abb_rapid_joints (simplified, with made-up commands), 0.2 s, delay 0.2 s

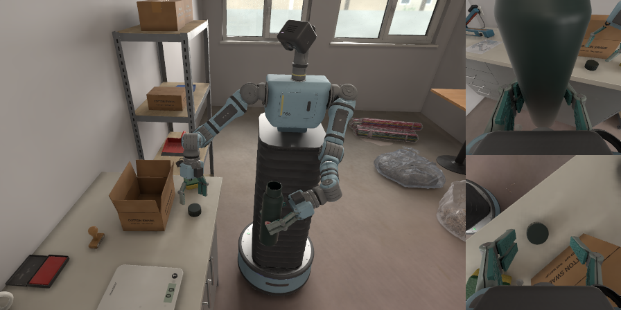R joints 23 46 97 48 -105 -49, 422 -421 985, 24 0 -97, 79 -59 19, 96. L joints 49 -17 45 52 -65 -73, 572 -130 1034, 28 -88 -38, -95 -31 0, 63. Torso joints 418. Camera 1231 -205 1695, -85 -6 -53, -7 100 0
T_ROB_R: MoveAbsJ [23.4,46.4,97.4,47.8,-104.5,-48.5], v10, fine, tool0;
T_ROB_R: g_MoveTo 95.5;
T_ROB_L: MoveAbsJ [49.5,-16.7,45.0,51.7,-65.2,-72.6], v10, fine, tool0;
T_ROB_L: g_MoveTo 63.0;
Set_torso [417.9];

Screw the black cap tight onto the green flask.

T_ROB_R: MoveAbsJ [27.3,39.9,88.6,39.9,-108.9,-55.0], v200, fine, tool0;
T_ROB_L: MoveAbsJ [49.3,-16.7,45.5,51.6,-65.5,-72.3], v10, fine, tool0;
T_ROB_L: g_MoveTo 40.7;
